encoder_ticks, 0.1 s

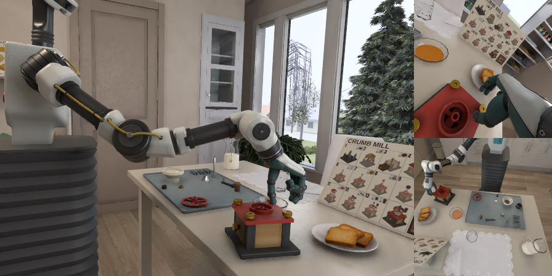R joints 46 35 59 34 -69 -13, 598 -537 888, 0 0 -100, 99 -10 0, 47, tips 15 16 124, 24 78 125, 6 78 125, -10 40 66, -21 39 59. Torso joints 327. Base. Camera 68 -1126 1143, 44 89 -12, 90 -44 3
2566,2451,2717,2436,1259,1903,47,15,16,124,24,78,125,6,78,125,-10,40,66,-21,39,59,327,0,0,2048

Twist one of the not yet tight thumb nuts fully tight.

2624,2475,2619,2521,1252,1731,47,15,16,124,24,78,125,7,78,125,-10,40,66,-22,39,60,327,0,0,2048
